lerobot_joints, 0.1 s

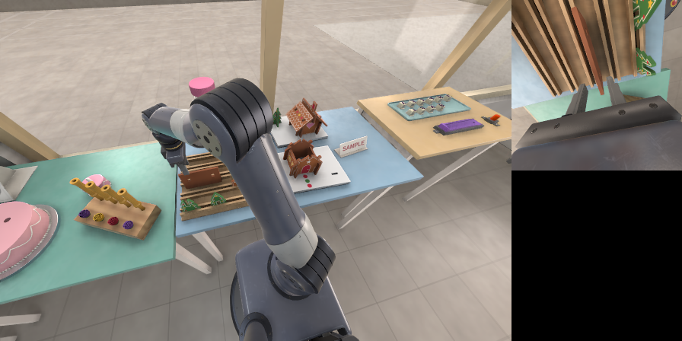R joints -36 38 71 0 71 125, 472 299 149, 0 0 -100, -100 -1 0, 38. Torso joints 517. Base. Head -14 53. Camera 13 137 668, 58 -15 -80, -24 -97 0
{"j1.pos": -36.0, "j2.pos": 38.0, "j3.pos": 71.2, "j4.pos": -0.2, "j5.pos": 70.7, "j6.pos": 125.3, "grip.pos": 34, "t1.pos": 516.8, "forward.pos": 0.0, "left.pos": 0.0, "turn_left.pos": 0.0, "pan.pos": -13.9, "tilt.pos": 53.0}

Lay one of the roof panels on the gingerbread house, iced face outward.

{"j1.pos": -35.8, "j2.pos": 37.9, "j3.pos": 71.6, "j4.pos": -0.2, "j5.pos": 70.4, "j6.pos": 124.9, "grip.pos": 34, "t1.pos": 516.8, "forward.pos": 0.0, "left.pos": 0.1, "turn_left.pos": 0.0, "pan.pos": -13.9, "tilt.pos": 53.0}
